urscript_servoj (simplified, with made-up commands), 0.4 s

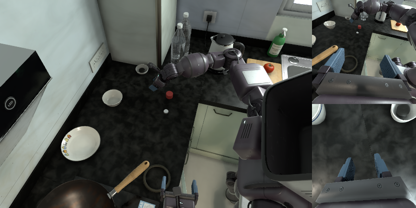R joints 81 91 -32 106 62 -65 -134, 824 -403 76, 57 -6 -82, -7 -100 2, 52. L joints 30 89 40 142 -49 39 -33, 549 182 263, 20 -93 -30, -98 -19 -7, 94. Torso joints 18. Camera 538 435 1050, 19 -57 -80, -96 -29 -2
right: servoj([1.4170, 1.5893, -0.5509, 1.8439, 1.0852, -1.1376, -2.3319])
right: rq_move(113)
left: servoj([0.5241, 1.5553, 0.6903, 2.4752, -0.8589, 0.6770, -0.5698])
left: rq_move(0)
set_torso([0.018])

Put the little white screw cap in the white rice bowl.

right: servoj([1.3760, 1.6263, -0.5421, 2.0832, 1.1596, -1.1563, -2.3399])
left: servoj([0.5232, 1.5551, 0.6915, 2.4755, -0.8599, 0.6772, -0.5688])
